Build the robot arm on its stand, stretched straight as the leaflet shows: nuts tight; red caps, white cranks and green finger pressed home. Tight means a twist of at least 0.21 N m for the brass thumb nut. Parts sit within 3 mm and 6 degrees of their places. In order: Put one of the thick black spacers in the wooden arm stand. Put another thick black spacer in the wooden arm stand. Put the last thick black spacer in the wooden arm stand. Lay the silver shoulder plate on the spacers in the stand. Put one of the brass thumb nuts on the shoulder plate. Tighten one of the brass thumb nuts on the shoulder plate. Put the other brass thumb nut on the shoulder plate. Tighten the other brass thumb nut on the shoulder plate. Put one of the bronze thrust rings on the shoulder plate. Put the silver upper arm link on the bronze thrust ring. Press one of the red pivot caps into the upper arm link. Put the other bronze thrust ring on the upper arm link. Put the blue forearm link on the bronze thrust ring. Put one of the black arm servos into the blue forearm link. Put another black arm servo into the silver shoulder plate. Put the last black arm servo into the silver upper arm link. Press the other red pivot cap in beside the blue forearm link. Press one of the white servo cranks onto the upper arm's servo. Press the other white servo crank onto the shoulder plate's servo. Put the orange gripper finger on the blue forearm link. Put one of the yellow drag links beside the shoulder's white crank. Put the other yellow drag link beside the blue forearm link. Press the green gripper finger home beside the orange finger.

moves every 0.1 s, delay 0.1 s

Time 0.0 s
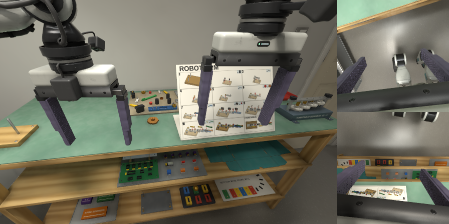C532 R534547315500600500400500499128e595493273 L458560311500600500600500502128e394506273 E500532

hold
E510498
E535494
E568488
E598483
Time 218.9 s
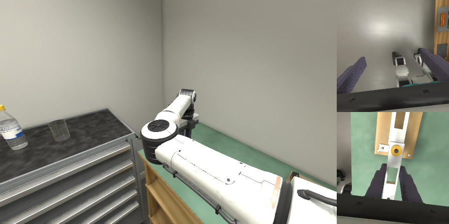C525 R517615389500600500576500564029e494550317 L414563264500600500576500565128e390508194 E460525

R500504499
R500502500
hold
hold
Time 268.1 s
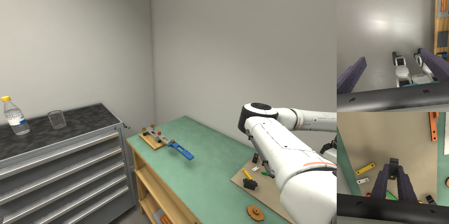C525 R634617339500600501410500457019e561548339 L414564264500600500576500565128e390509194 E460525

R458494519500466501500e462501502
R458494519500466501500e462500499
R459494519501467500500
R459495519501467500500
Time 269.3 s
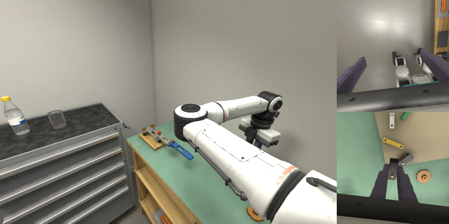C525 R578609364499600502542502409019e513546331 L414564264500600500576500565128e390509194 E460525

R458494519501467500500e479501487
R458494520501466500500
R459494520501466500500
R459494519501467500500
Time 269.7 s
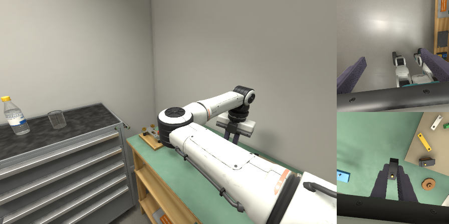C525 R560607372498600502582503442019e503546325 L414564264500600500576500565128e390509194 E460525

R458494519501467500500
R458494519501467500500
R459494519501467500500
R459495519502466500500
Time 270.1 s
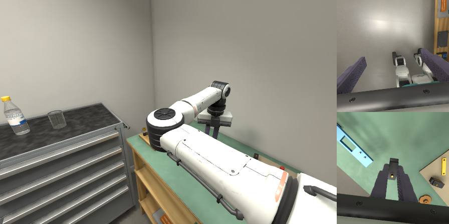C525 R541604380498600502599502490019e497544320 L414564264500600500576500565128e390509194 E460525

R459497519502466500500
R460499519501468500500
R463502518501471500500
R467505515502474500500
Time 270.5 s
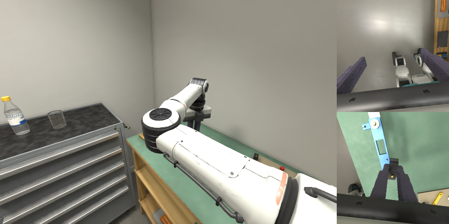C525 R523603388498600502592501539019e495544318 L414564264500600500576500565128e390509194 E460525

R474510511501479501500
R481513508501485501500
R491513505501492500500
R498510502
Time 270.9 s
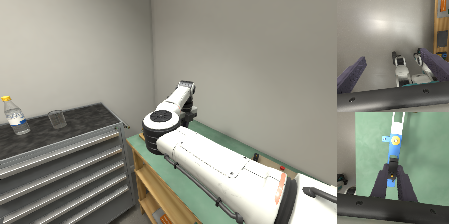C525 R513608393497600503577501564019e495545319 L414564264500600500576500565128e390509194 E460525

R500506500
hold
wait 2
R500501500
R500503500
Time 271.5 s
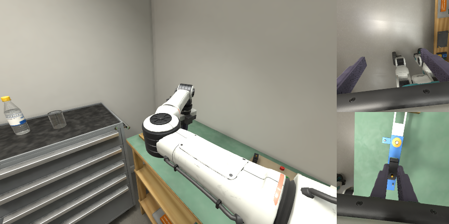C525 R513610393497600503577501564019e495547318 L414564264500600500576500565128e390509194 E460525

R500504500
R500505500
R500505500
R500504500
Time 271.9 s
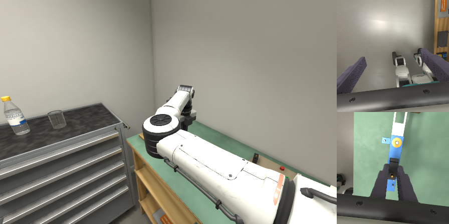C525 R513612393497600503577501564019e495548318 L414564264500600500576500565128e390509194 E460525

R500502501
hold
R500500500
hold
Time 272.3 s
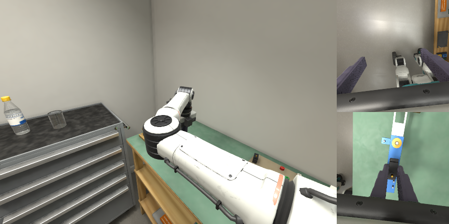C525 R513613393497600503577501564019e495548319 L414564264500600500576500565128e390509194 E460525

hold
R500504500
R500507500
R499509500
R499510500
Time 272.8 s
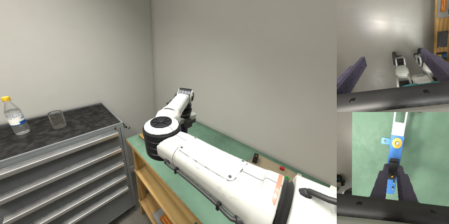C525 R513615393497600503577501564019e495549319 L414564264500600500576500565128e390509194 E460525

R499508500
R499504500
hold
hold
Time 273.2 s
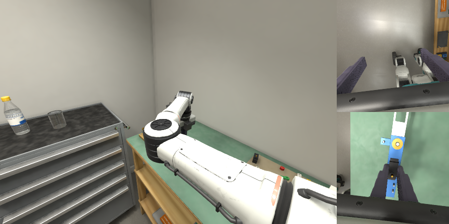C525 R512618393497600503577500564019e495551318 L414564264500600500576500565128e390509194 E460525

R500500500
hold
R500500500500500500510
R500500500500500500509
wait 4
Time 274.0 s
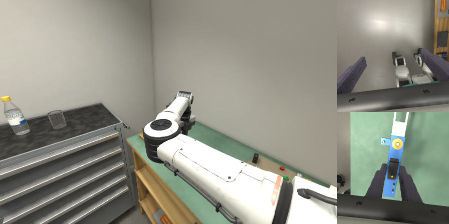C525 R512618393497600503577500564028e495551318 L414564264500600500576500565128e390509194 E460525

R500499500
R500492500
R503484499500501500500
R517479494500505500500
R534479489499509500500
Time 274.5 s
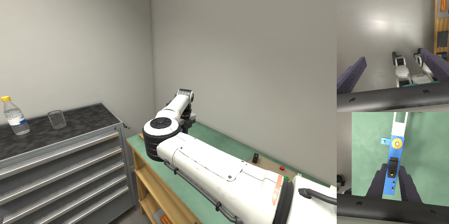C525 R513615393497600503577501564028e495549318 L414564264500600500576500565128e390509194 E460525

R549487484499513500500
R558497481499516500500
R562503479499517500500
R563505478498517500508
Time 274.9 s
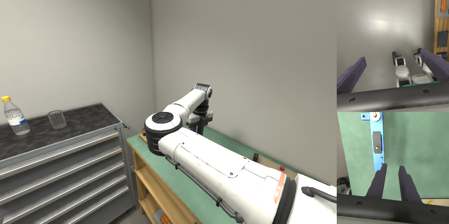C525 R533609387497600503588501548028e497546320 L414564265500600500576500565128e390509194 E460525

R563505478498517500500
R563505479499517499500
R563505480499517499500
R562506480499517499500
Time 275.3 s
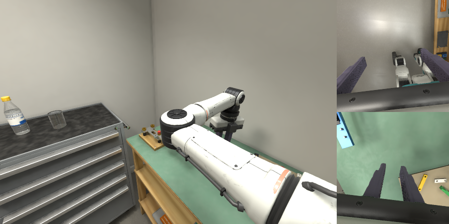C525 R560611378497600502597502524036e506548327 L414564264500600500576500565128e390509194 E460525

R562506479499517499500
R563505479499517499500
R563505479499517499500
R562505479499517499500
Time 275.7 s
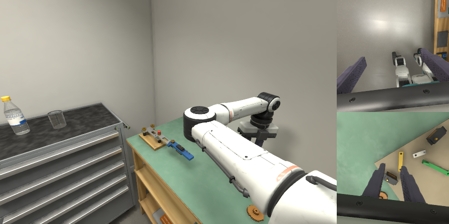C525 R588613369498600501600502498036e522549335 L414564264500600500576500565128e390509194 E460525

R562505479500517499500
R563505479500517499500
R562505480500517499500
R561505480500516499500e555504497
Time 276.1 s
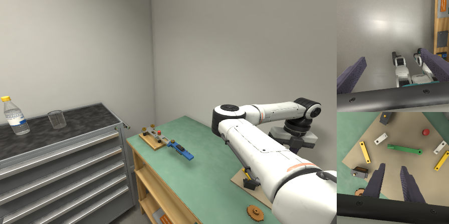C525 R616616360499600501596501472036e544549340 L414564264500600500576500565128e390509194 E460525

R556505481500515499500
R549507484500513499500
R538510488500511499500
R529511491500508499500
